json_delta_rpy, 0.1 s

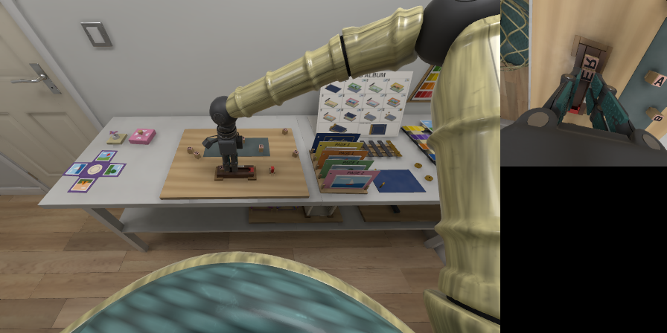R 578 214 75, 0 -1 -100, 97 26 0, 21. Camera 127 20 602, 65 17 -74, 25 -97 0

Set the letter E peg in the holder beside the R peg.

{"arm": {"position": {"x": 0.1, "y": -0.1, "z": -2.2}, "grip": 0.00}}
